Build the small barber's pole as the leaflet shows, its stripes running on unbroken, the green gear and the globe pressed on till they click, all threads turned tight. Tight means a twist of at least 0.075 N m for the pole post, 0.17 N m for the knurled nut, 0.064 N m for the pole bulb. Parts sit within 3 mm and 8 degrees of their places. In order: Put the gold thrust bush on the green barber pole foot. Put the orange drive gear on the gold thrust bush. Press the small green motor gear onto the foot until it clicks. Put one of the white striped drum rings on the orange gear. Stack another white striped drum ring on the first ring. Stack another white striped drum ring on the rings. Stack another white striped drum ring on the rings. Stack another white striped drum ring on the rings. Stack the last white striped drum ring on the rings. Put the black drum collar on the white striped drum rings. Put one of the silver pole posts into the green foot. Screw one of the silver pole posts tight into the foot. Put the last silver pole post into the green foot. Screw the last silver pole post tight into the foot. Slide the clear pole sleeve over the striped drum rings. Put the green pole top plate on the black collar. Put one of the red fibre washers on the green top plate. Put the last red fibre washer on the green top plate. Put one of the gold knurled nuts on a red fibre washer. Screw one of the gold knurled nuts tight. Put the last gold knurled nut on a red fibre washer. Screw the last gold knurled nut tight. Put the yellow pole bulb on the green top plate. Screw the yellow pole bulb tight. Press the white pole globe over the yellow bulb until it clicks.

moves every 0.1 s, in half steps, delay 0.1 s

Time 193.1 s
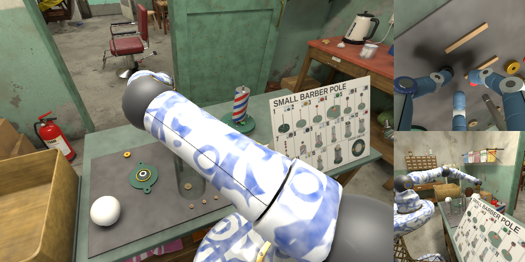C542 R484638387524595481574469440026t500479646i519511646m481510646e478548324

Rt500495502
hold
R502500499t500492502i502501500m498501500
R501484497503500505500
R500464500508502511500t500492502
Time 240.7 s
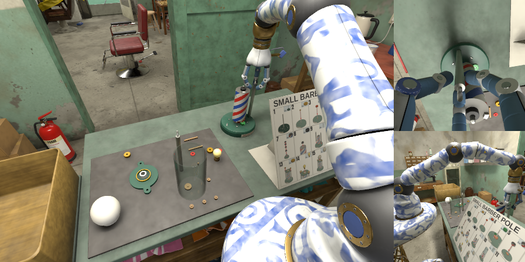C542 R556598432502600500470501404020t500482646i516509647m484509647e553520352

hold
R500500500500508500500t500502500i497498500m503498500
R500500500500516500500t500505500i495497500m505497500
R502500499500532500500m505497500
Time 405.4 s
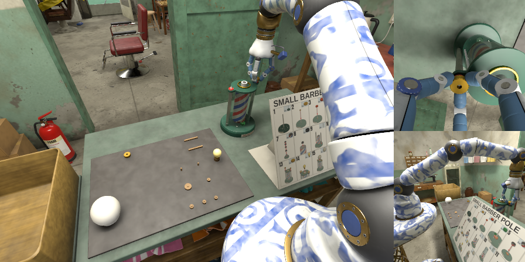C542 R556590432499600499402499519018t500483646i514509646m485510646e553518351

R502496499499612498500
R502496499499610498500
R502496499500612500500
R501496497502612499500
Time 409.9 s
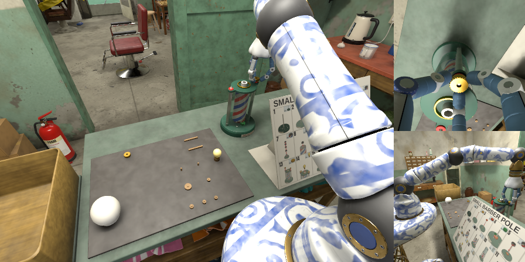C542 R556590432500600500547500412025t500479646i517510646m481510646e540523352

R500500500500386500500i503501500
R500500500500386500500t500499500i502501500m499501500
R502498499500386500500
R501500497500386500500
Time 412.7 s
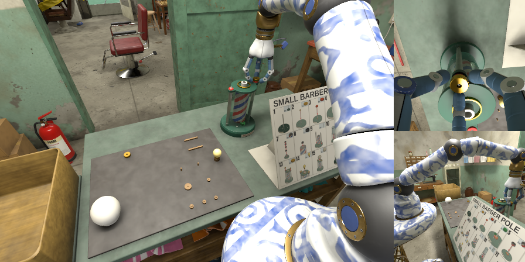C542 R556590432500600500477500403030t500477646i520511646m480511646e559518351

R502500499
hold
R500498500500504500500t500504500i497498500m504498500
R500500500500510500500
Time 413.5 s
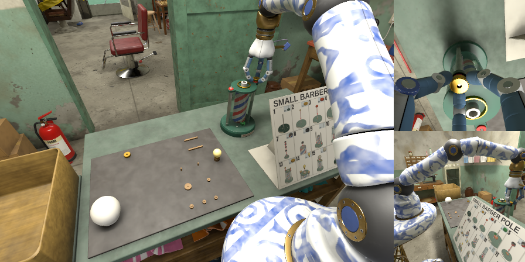C542 R556590432500600500450500413021t500481647i516509646m484510647e559518351

R500498500500598500500t500511494i486492492m514491491
R500498500500604500500t500512493i484492491m515489490
R502498499499606498500t500512494m515488490
R502496499499606498500i484493491
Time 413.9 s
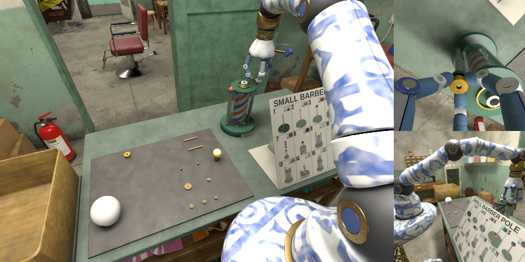C542 R556590432499600499404499471018t500483645i515507645m485510645e556518351

R502496499500604500500
R502496499502604499500
R502496499500598500500i484494492
R502496499500582500500
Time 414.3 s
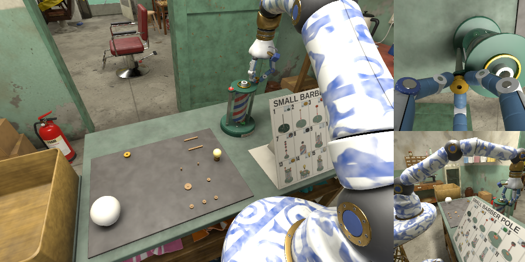C542 R556590432499600500411499545018t500483645i515507645m485510645e553518351

R502496499500568500500
R502496499499562498500
R502496499499562498500i483494491m514487491
R502496499500562500500
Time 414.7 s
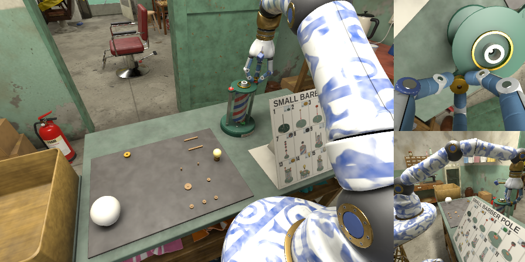C542 R556591432499600500442500582018t500483645i515508645m485510645e552518351

R504496498500564500500e486500499
R504496498500564500500
R502496499500562500500
R504496498500562500500
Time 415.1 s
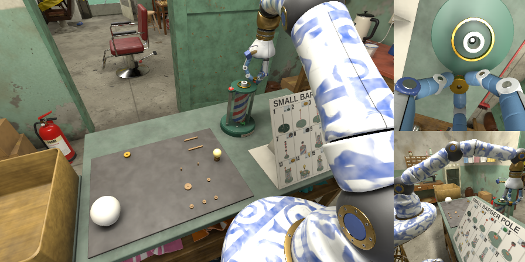C542 R556591432498600500486500599018t500483645i515508645m485509646e549519351

R504496498499562498500
R504496498499562498500
R504496498500564500500
R503496496502564499500
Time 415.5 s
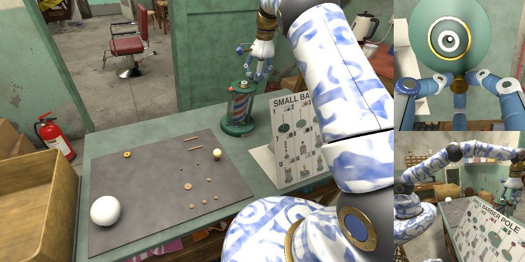C542 R556591432499600500533500595018t500483645i515508645m485510645e547519351

R503496496502562499500i482495491m514486490
R503496496500562500500
R503496496498564501500
R501496497500564500500
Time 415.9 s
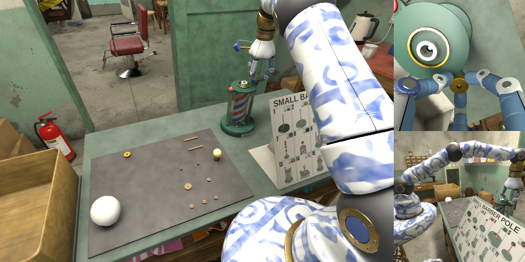C542 R556591432499600501572500570018t500483645i515509645m487510645e546519351

R501496497499564498500m511485491
R499496498500562500500
R499496498500562500500
R499496498500564500500i484493491m509484492
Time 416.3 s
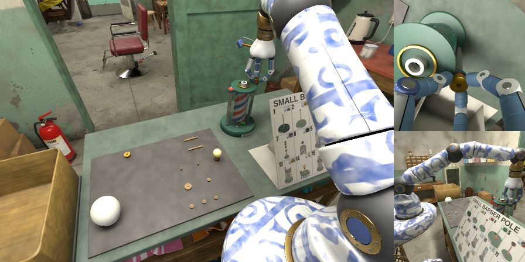C542 R556591432499600501596500530018t500482646i514509645m488510645e544520351

R499496498500556500500
R499496498500540500500
R500500500500490500500m508482492
Ri481495490m510489492
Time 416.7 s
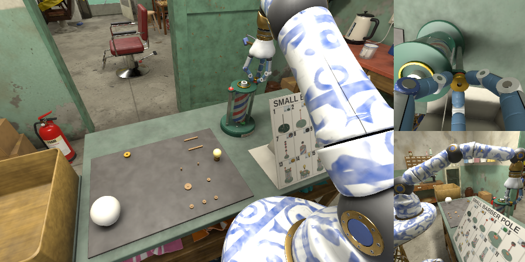C542 R556591432500600501600500509018t500482646i516509645m485504645e543520351

Ri481494490m512493493
Ri483493490m513495493
hold
R500498500500504500500i483491490m513496493
R500498500500516500500
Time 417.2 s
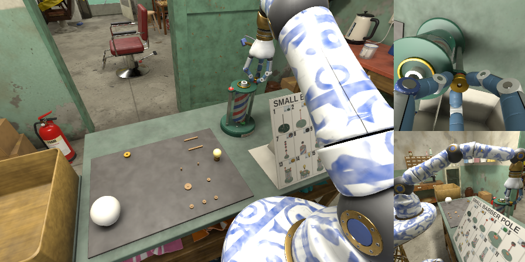C542 R556591432499600501599500513018t500483645i515509645m485503644e543520351

R500498500500526500500
R500498500500526500500m514496494
R501498502500522500500
R501498502500520500500
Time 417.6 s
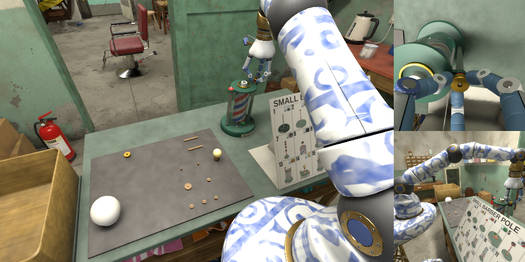C542 R556591431499600500600501497018t500483645i517508645m486506645e543521351

R501500502500518500500
hold
R502500499500504500500m514492492
hold
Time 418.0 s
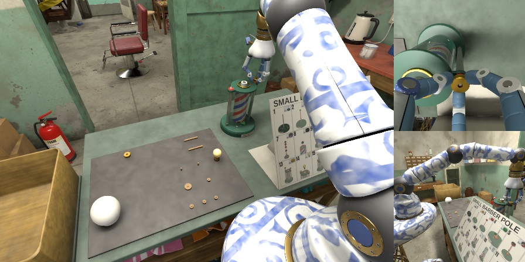C542 R556591432499600500599501488018t500483645i516507645m486508645e543521351

hold
R501498502500524500500
R501498502500544500500t501512494i481495490m513492492
R500500500500542500500
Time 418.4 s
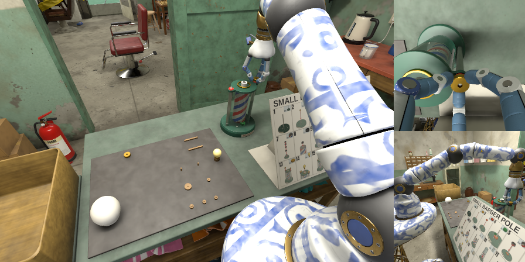C542 R556591432499600500597501475018t500483645i517506645m486509645e543522352

R502500499502534499500i480498491m513489492
R502498499500542500500
R502498499500554500500t501511495i479500491m512487492
R502498499500560500500t501511495i478502491m511485492
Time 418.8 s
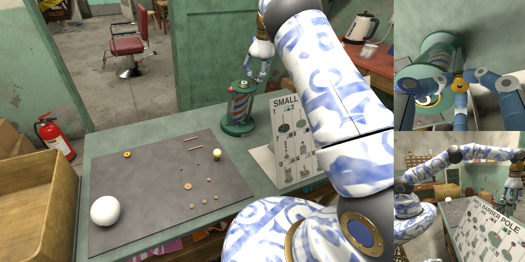C542 R556591432499600500585501447018t500484645i517503645m487512645e542522352

R502498499500560500500
R502498499500548500500t501511494i477505490m509481491
R500500500500532500500
R497500499500522500500t501514493i484498492m509480491
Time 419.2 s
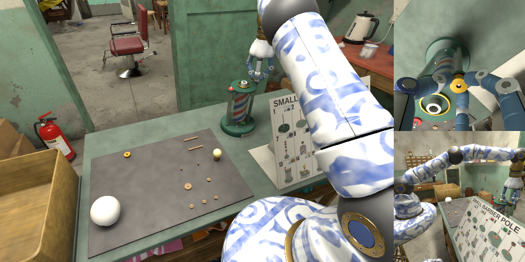C542 R557590432499600500561501421018t500482646i513508644m488513645e541523352

R495500498500520500500t501513494i486498494m509479491
R496500500500522500500t501514493i489495494
R496500502500524500500t501514493i495491496
R498500501500538500500t501514493i494490495m513487491
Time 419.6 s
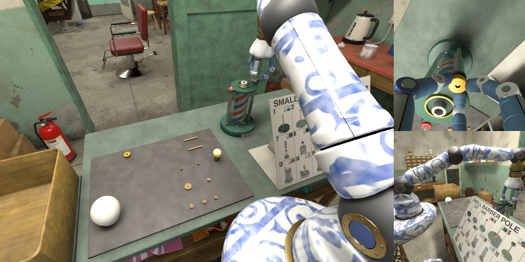C542 R556591432499600500545500411018t500482646i507513643m484507645e540523352

R498500501500554500500
R498500501500562500500t501514493i492490494
R499500503500560500500
R499500503500536500500m510484491
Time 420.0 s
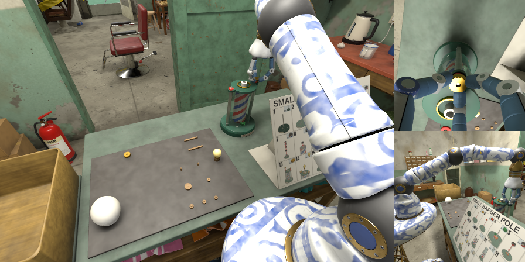C542 R556590431500600500508500400018t500481646i513510644m487510645e539524352

R501500502500514500500i487492493m508482491
Ri485491492m510488492
Rm512494494
Rt500510495i488493494m509497496
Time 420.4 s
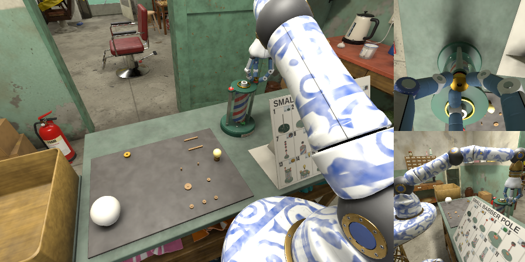C542 R556590432499600500497500400018t500482645i515509645m484502644e539524352

R503500501500498500500t500503499i496498499m503499499
R503500501500494500500t500499500i501500500m499499500
R503500501500490500500t500498500i501500500m499500500
R503502501500480500500t500498500i502501500m499500500
R501502502502444499500
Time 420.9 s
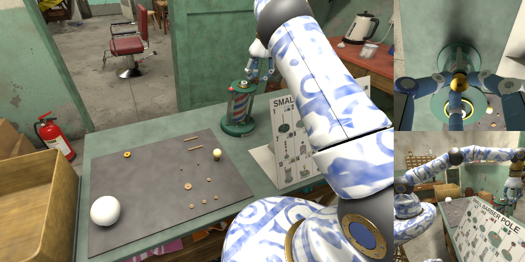C542 R556590432499600500502500400022t500480646i516510645m482503645e540524352

R500500500502404499500m500500499e501492497
R499498498500386500500i499500500
R499500498500382500500
R500500500500382500500m502501499
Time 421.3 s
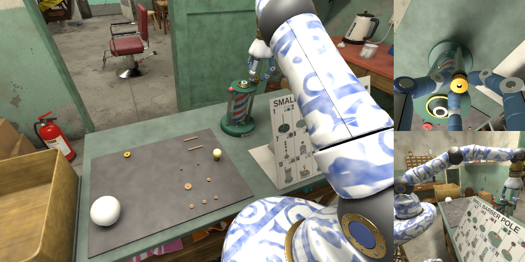C542 R556591432500600500566500425024t500480646i517511645m481503644e541522352

R500500500500390500500
R500500500500432500500m501500500
R502500499500476500500
hold
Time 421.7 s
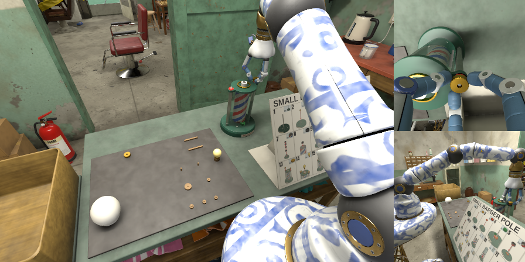C542 R556591432500600501598500479023t500480646i516511645m481503644e543521351

Ri500499500
Rt500501501i503500501m500508502
R500500500500506500500t500503501
R500500500500512500500
R500500500500522500500t500502499i497498499m504500499
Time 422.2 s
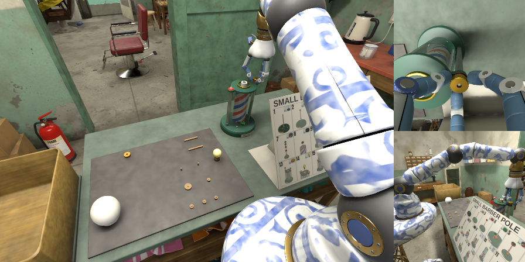C542 R556591432500600501597501476025t500481647i518511646m481510646e543521351

R500498500500530500500t500507496i489494495m511494495
R500498500500532500500t500512493i483490491m517490491
R500500500500530500500t500513493i484490491m516491491
R500498500500530500500t500512494i485492492
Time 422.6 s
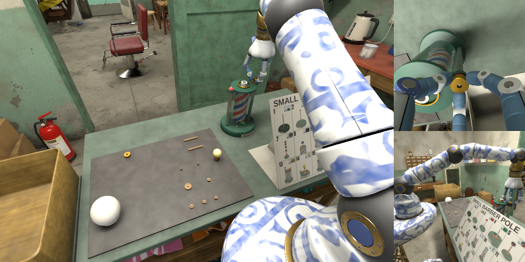C542 R556591432500600500590501456019t500483645i516509645m486509645e542522352

R500498500500532500500t500509496i487494494m511491494
R500498500500532500500t500507497i490496496m507492496
R500498500500530500500t500508496i487496494m508489494
R501498502500530500500t500510495i485496493m509487493
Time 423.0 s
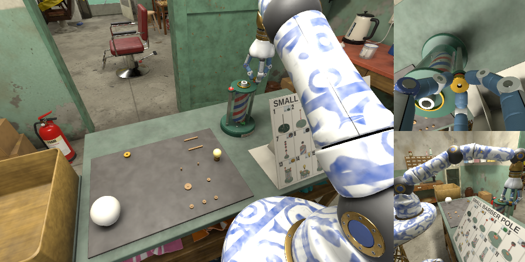C542 R556591432500600500578501437019t500483645i517507645m487511645e541522352

R501498502500530500500t500512494i483495491m511486492
R501498502500524500500i483496492m510485492
R503498501500516500500m510484492
R503498501500512500500i482497492m510483492
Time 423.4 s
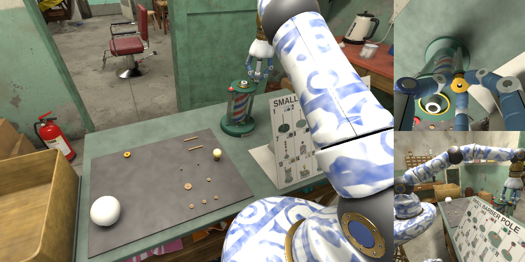C542 R556591432499600500564500424018t500483645i516506645m487511645e541523352

R502498499500510500500m512488492
R502498499500510500500
R502498499500512500500
R502498499500512500500
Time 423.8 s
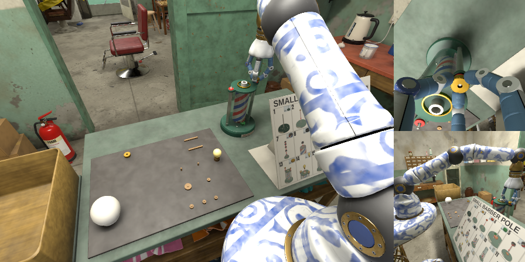C542 R556591432499600500558500419018t500483645i516506645m485507645e541523352

R502498499500510500500i482499492m514489491
R500498500500510500500
R500500500500512500500
R499500498500512500500
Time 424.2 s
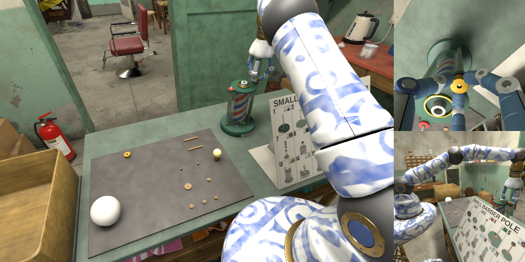C542 R556591432499600500552500415018t500483645i515506645m484508645e541523352

R501498497500512500500
R502498499500520500500i482501492m514487490
R500498500500526500500e491506500
R500498500500522500500
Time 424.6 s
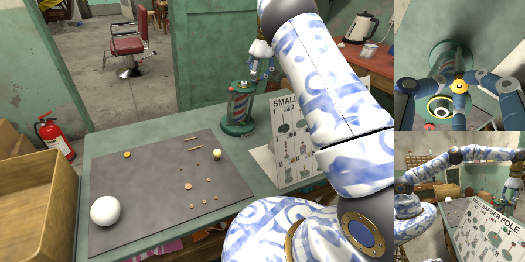C542 R556591432499600500541500409018t500483645i515506645m485509645e540524352

R499500498500516500500
R499500498500512500500t500510495i482502492m513484490
R499498498500510500500
R500500500500498500500
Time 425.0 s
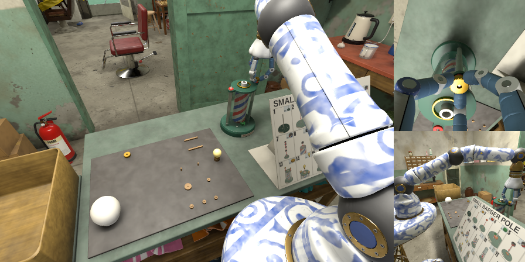C542 R556591432499600500531500405018t500484645i515505644m485510645e540524352

Ri481504492m512483490
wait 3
R499498498t500506497i488500495m510491494
R499496498t500501499i497501499m502497499
Rt500499500i500501500m499500500
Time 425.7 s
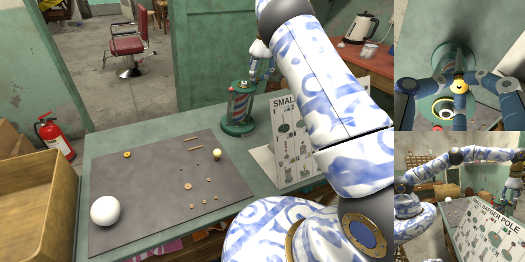C542 R556591432499600500533500406019t500483645i516505644m485510645e540524352

Rt500499500i501501500m498500500
Rt500499500i501502500m498500500
R500498500t500498500i501502500m498501500
R500488500
R500478500
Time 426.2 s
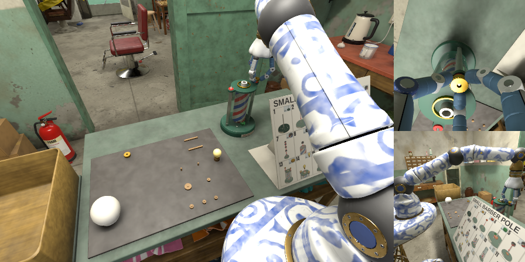C542 R556590432499600500532500405024t500480645i518507645m482511646e540524352

R500472500
R500474500t500498501i502502501m499500501
R500484500t500497501i502503501m498500501
Rt500497501i503504501
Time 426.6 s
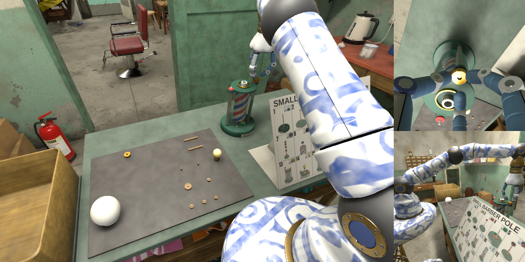C542 R556584432499600500532500405026t500479646i519509645m481512646e541522352

R502500499i502503501
Rt500498500m499501500
B500501500
Rt500499500 B502509500
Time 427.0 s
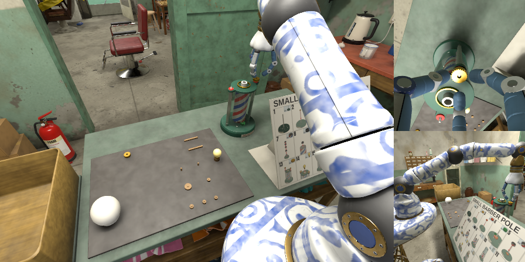C542 R556584432499600500532500405031t500476646i521512646m480512647e541522352

B506520500
B508526500
B506521500
hold
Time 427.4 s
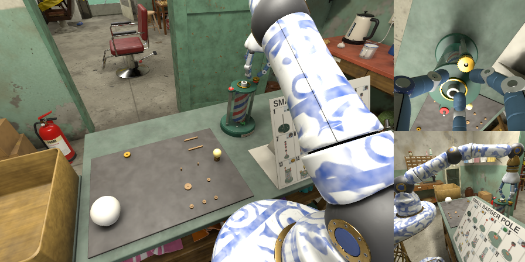C542 R547584429499600500532500405032t500476646i521512646m479512647e532522349

hold
hold
hold
hold
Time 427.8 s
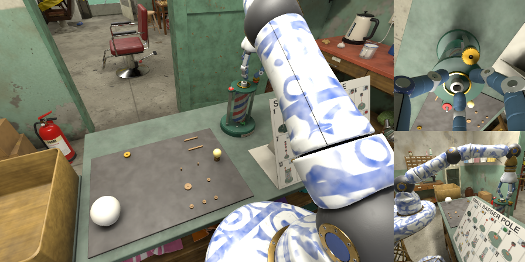C542 R547584428499600500532500405032t500476646i521512646m479512647e532522348

hold
R499480498500486500500t500499500i501501500m499500500
R492460498500468500500
R476450490500446500500
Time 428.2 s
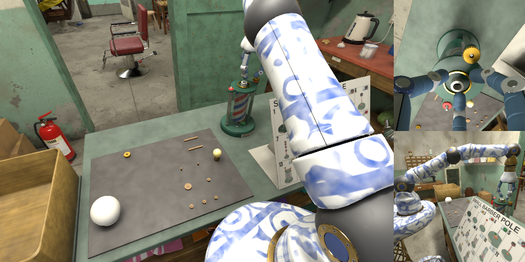C542 R547582428499600500539500408033t500475646i521512646m479512647e533521348

R457452482500428500500
R430476471500420500500
R408502463498418501500
R396520458497416499500
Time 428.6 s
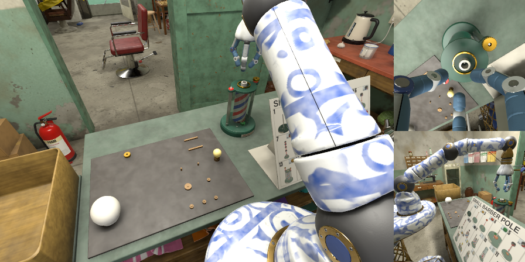C542 R535575423499600500581501441034t500475646i522513646m478512647e525513341

R395526456500416500500
R391528456500416500500
R391528456500416500500
R391530456500416500500
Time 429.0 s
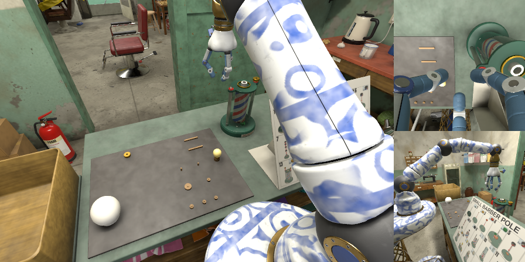C542 R512580414500600500600500500034t500475646i522513646m478512647e515507332

R392528455498416501500
R393526457498418501500
R392530455498416501500
R393530457500416500500e462508480
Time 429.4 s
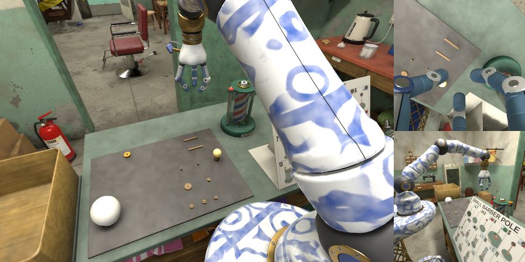C542 R489587404500600499580500559034t500475646i522513646m478512647e508507327

R393528457500418500500e461514482
R391528456499418503500
R391530456499416503500
R396530458500416500500
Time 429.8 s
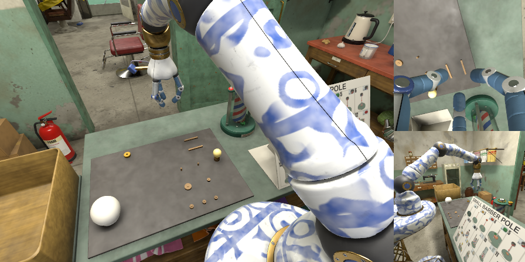C542 R466593394500600500530500595034t500475646i522513646m478512647e500510324

R396534458500416500500
R405542462498416501500
R417552467499416503500
R429562472499418503500
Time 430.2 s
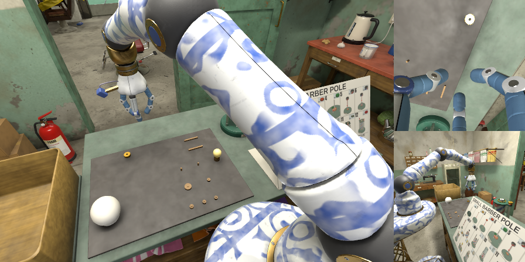C542 R444601385501600500467501595034t500475646i522513646m478512647e492520324

R438572474498418501500
R450582479500418500500
R462590484501418502500
R474594489499424503500
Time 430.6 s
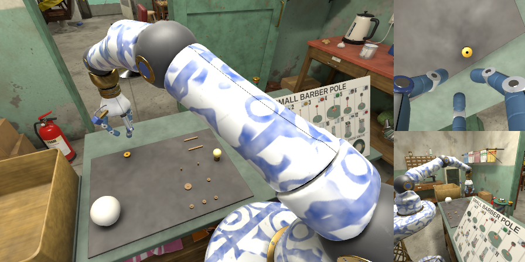C542 R432618379501600500419501558034t500475646i522513646m478512647e487533326

R486588494498436501500
R495566498501454502500
R500540500501472502500
R500516500500488500500
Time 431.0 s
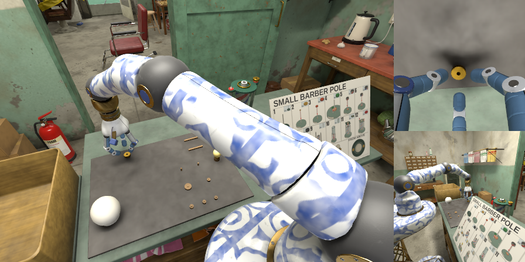C542 R429635378500600500402500519034t500475646i522513646m478512647e486543328

R500506500500496500500
hold
hold
hold
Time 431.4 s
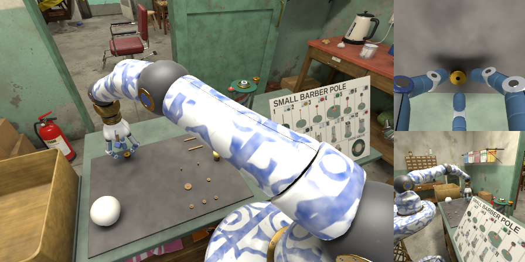C542 R429636378500600500401500516034t500475646i522513646m478512647e486543328

hold
R501500502
R500506504
R500510504
R499510503
